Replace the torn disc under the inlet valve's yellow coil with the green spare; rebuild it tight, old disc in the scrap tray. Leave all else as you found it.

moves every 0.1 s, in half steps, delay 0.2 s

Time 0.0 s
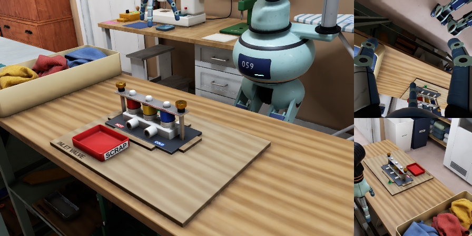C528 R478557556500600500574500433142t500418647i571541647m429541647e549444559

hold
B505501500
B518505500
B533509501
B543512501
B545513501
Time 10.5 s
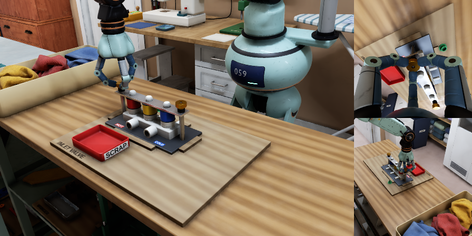C528 R459581449501600500599499517019t500482632i516509632m485509632e517477498

R500494500500474500500t500499500i501500500m499500500
R500496500t500497500i502502500m497501500
R501498501500500500500t500495499i503502499m496502499
Rt500494499i504503499m495503499
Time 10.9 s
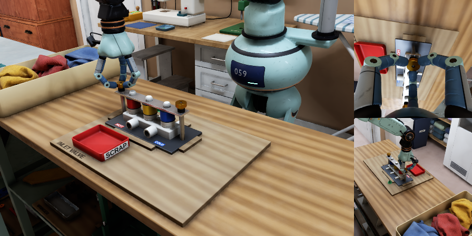C528 R459581449500600500588500547023t500481633i518509633m483509633e517476499

Rt500496500i503502500
Rm498502500
Rt500500501m500501501
R500502500
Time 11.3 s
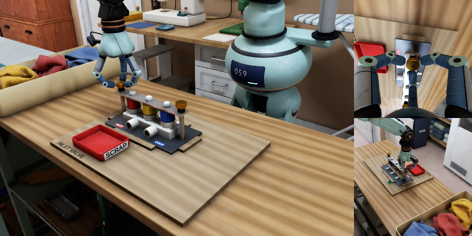C528 R460580449500600500588500547033t500475632i521512632m479512632e518476499

R500504500
hold
hold
hold
R500500500500550500500
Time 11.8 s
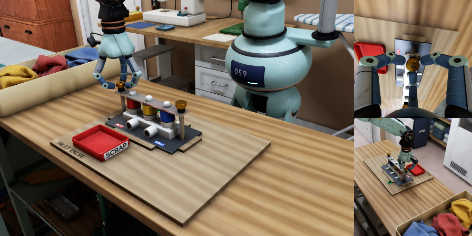C528 R460581449500600500588500547033t500475633i521512632m479512633e517476499

R500500500500600500500
R500498500500618500500
R500498500500620500500
R500500500500620500500
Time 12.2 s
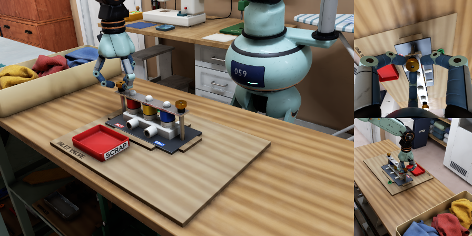C528 R460581449500600500600500491033t500475633i521512632m479512633e517476499

R500502500500620500500
R500500500500620500500
R500500500500622500500
R500500500500620500500
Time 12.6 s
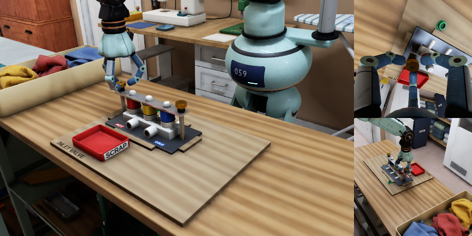C528 R460581449500600500554500416033t500475633i521512632m479512633e518476499

R500500500500620500500
R500500500500620500500
R500500500500620500500
R500500500500620500500
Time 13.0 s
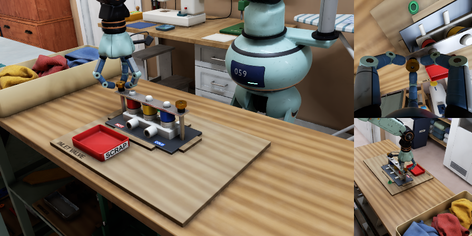C528 R460581449499600500480500402033t500475633i521512632m479512633e518476499

R500500500500620500500
R500500500500622500500
R499500501500620500500
R499500501500620500500
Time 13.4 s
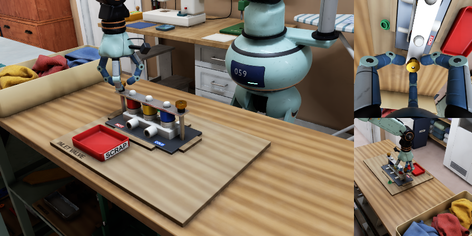C528 R460581449500600501406500465033t500475633i521512632m479512633e518476498

R500500500499618501500
R500500500499620501500
R500498500500620500500
R500500500500620500500
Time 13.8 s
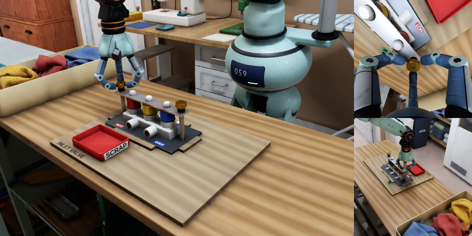C528 R460581449500600500415500552033t500475633i521512632m479512633e517476498

R500500500500620500500
R500500500500620500500
R500500500500620500500
R500500500500618500500
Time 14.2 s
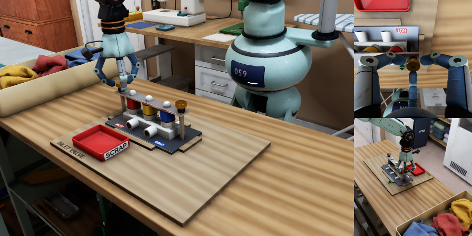C528 R460581449501600500488500599033t500475633i521512632m479512633e517477498

R500500500500610500500t500505500i496498500m504497500
R501500499500568500500
Rt500505500i496498500m504497500
R500500500500504500500t500501500i496498500m505497500
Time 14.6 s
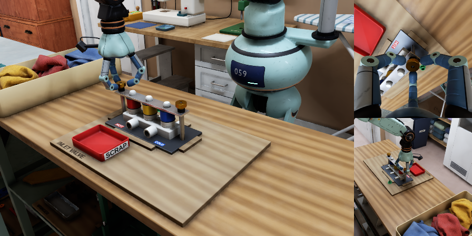C528 R460581449501600500558500582027t500479633i519511632m481511633e517476499

Rt500498500i499500500m505497500
R500500500i501500500m502499500
Rt500503498i496498498m504498497
R500500500500490500500t500506497i493496496m506497495
R500500500500450500500t500505498i494497497m505498496
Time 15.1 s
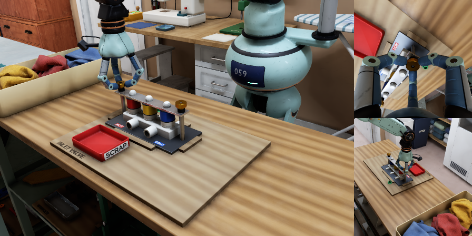C528 R460581449501600500559500581024t500478633i518510633m484509634e517476499

R500500500500406500500m505498496
R500498500500384500500t500504498i494496496m506497496
R500498500500380500500t500505497i493495495m508497495
R500498500500382500500i492494495m509496495
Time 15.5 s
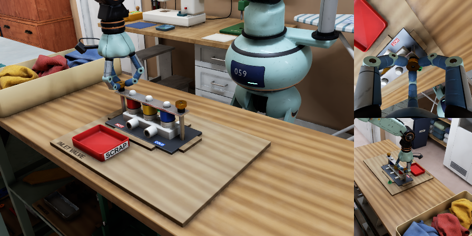C528 R460581449501600500526500596022t500480632i517510632m485508632e517477499

R500498500500382500500t500506497i491494494m510496494
R500498500500378500500t500507496i490493493m511495493
R500498497500380500500
R501498499499382499500
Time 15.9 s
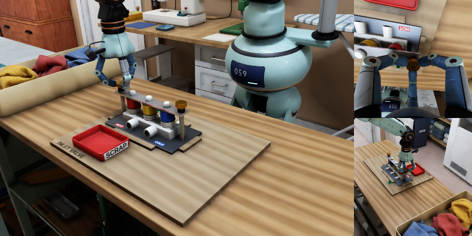C528 R460581449500600501442500581021t500481632i516510632m485508632e517477498

R501498499499380499500
R501498499500380500500t500506497
R501498499500380500500
R501498499500380500500
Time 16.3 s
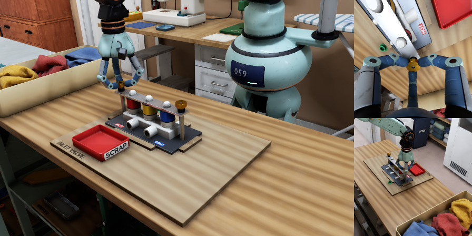C528 R459581449500600500400500505020t500481632i516510632m485508632e517476499

R501498499500380500500
R501498499500380500500
R501498499500378500500
R503498500500380500500
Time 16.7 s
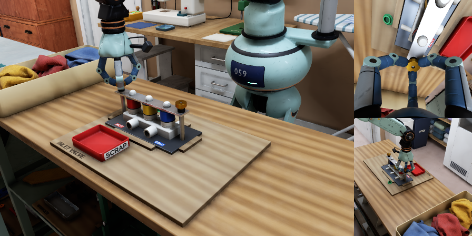C528 R459581449500600500433500425020t500481632i516510632m484508632e517476499

R503498500500380500500
R503498500500380500500t500506496i491493494m512497493
R503498500500380500500
R503498500500380500500
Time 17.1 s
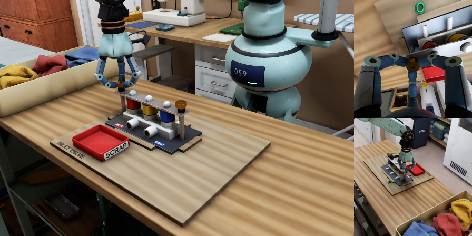C528 R459581449500600500517500402020t500481632i516510632m484508632e517476499

R503498500500380500500
R501498501499380501500
R501498501499380501500
R501498501500380500500
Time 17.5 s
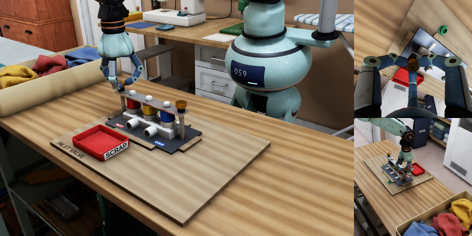C528 R459581449500600500593500462020t500481632i516509632m485508632e517476499

R501498501500390500500t500505497i493495495m509497495
R500498500500430500500t500502499i497498499m503499499
R500498500500474500500t500499500i501500500m499501500
Rt500497500i503501500m497502500
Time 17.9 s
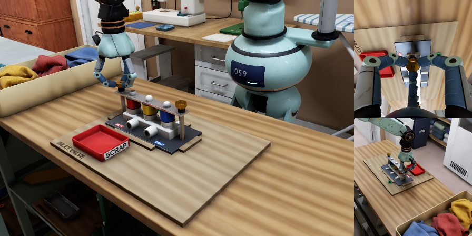C528 R460581449500600500591500542021t500481632i516509632m485508632e517476499

Rt500495500i504502500m496502500
hold
Rt500498500m497502500
R500500500500508500500m498502500
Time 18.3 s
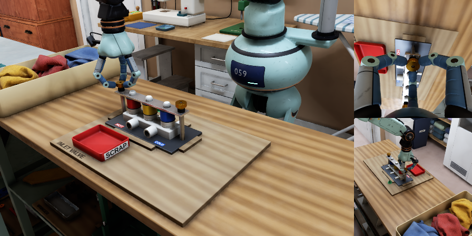C528 R459580449500600500588500547026t500478632i519511632m482510633e517476499

R500500500500550500500
R500500500500594500500
R500500500500616500500
R500500500500620500500
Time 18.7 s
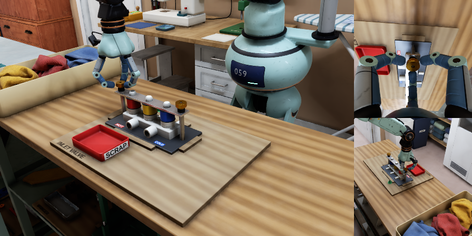C528 R459580449500600500597500523032t500476632i521512633m479512633e517476499

R500500500500620500500
R500500500500620500500
R500500500500618500500
R500500500500620500500
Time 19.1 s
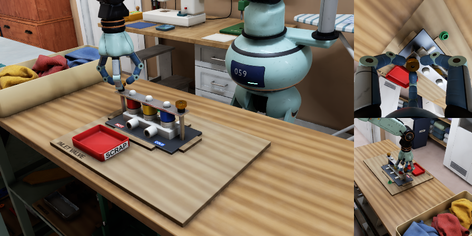C528 R459580449500600499585500448032t500476632i521512633m479512633e518476499

R500500500500620500500
R500500500500620500500
R500500500500620500500
R500500500500620500500
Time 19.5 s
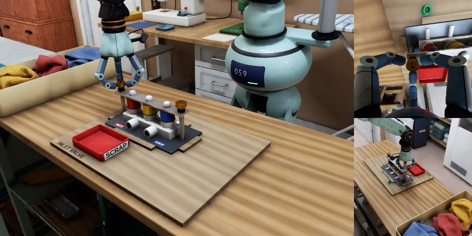C528 R459580449499600500501500400032t500476632i521512633m479512633e518476499

R500500500500618500500
R500500500500618500500
R500500500499620499500
R500500500499622499500
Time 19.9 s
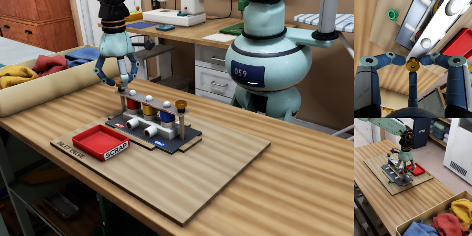C528 R459580449499600501423500436032t500476632i521512633m479512633e518476498

R500500500500620500500
R500500500500618500500
R500500500500620500500
R500500500500620500500
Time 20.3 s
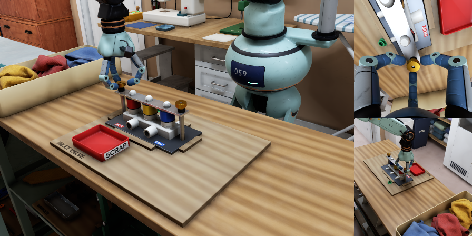C528 R460580449500600500400500510032t500476632i521512633m479512633e517476498

R500500500500620500500
R500500500500620500500
R500500500500620500500
R500500500500612500500t500505501i495497500m505497500
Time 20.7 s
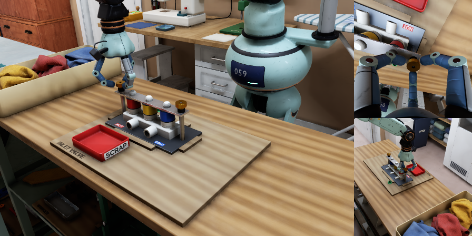C528 R460580449501600500455500589032t500476632i521512633m479512633e517476499

R500500500500568500500
Rt500505500
Rt500504500i495497500m505497500
Rt500500499i497499498m502499498
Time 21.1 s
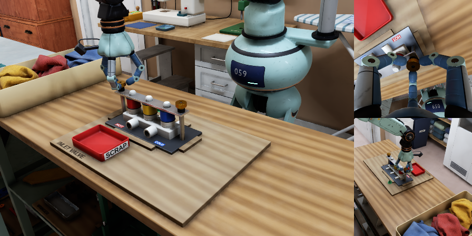C528 R459580449501600500517500599025t500479633i518510633m482510633e517476499

Rt500503497i493496495m506497495
Rt500506495i490494492m510494492
R500500500500492500500t500507495i489494492m511494492
R500498500500450500500t500506496m510495494
R500498500500406500500t500506497
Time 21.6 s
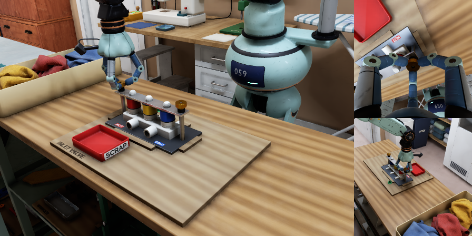C528 R460581449501600500517500599021t500481632i516509632m484509632e517476499

R501498499500386500500i490494494
R501498499500380500500
R501498499500380500500
R500498500500378500500
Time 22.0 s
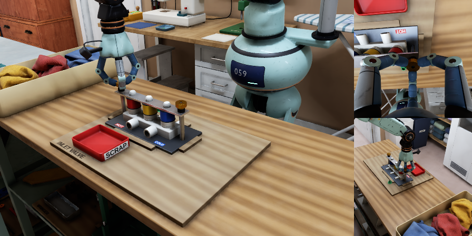C528 R459581449501600500461500592020t500481632i516509632m484508632e517477499

R500498500500380500500
R501498499500380500500
R501498499500380500500
R501498499500380500500
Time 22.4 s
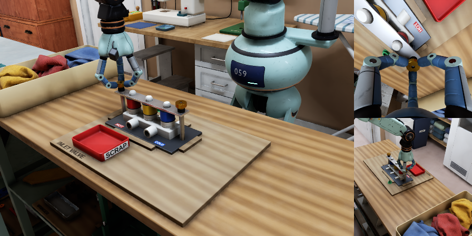C528 R459581449500600501401500516020t500481632i516509632m484509632e517476498

R501498499500380500500
R501498499500382500500
R503498500500380500500
R503498500500380500500i491493493m512496493
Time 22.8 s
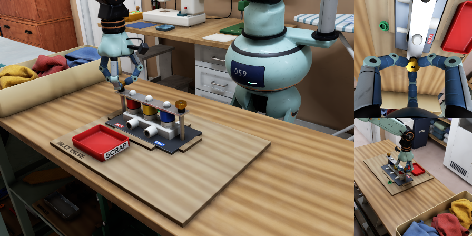C528 R459580449499600501426500433020t500481632i515509632m483508632e518476498

R503498500500380500500
R503498500500382500500
R501498501501382499500
R501498501501380499500
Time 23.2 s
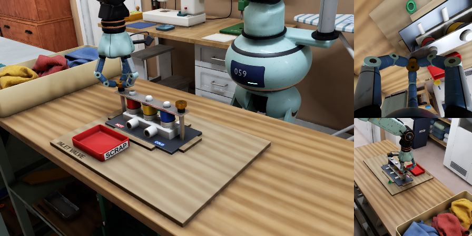C528 R459580449499600500495500400020t500481632i515509632m483508632e518476499

R501498501500380500500
R501498501500380500500
R501498501500382500500
R501498501500378500500
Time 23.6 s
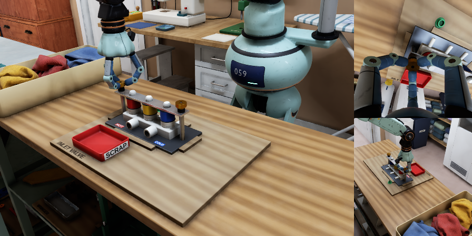C528 R459580449500600500575500434020t500481632i516509632m484508632e518476499

R501498501500378500500
R500498500500388500500t500504497i493495495m509498495
R500498500500430500500t500502499i497498498m503499498
R500498500500474500500t500499500i501500500m499500500
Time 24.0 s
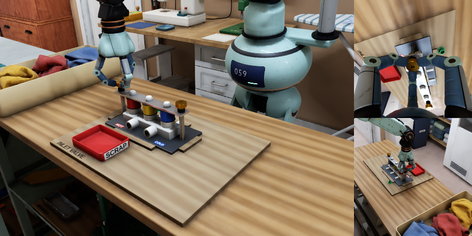C528 R460580449500600500596500527020t500481632i516509632m484508632e517476499

R500498500500496500500t500497500i502502500m497501500
Rt500495500i504502500m496502500
hold
Rt500498500m497502500
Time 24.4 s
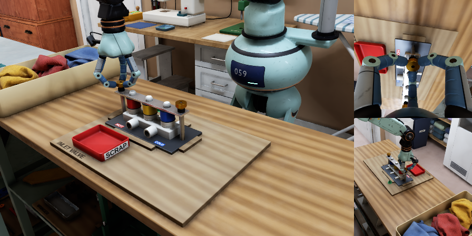C528 R459580449500600500588500547024t500479632i517510633m483509633e517476499

R500500500500508500500i502501500m498502500
R500500500500550500500
R500500500500594500500
R500500500500616500500
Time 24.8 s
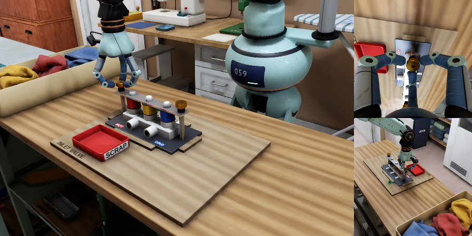C528 R459580449500600500591500541032t500476632i521511633m479511632e518476499

R500500500500620500500
R500500500500618500500
R500500500500620500500
R500500500500620500500
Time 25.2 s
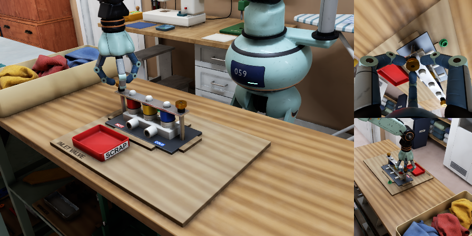C528 R459580449500600500591500458032t500476632i521512633m479512632e518476499

R500500500500620500500
R500500500500620500500
R500500500500620500500
R500500500500622500500
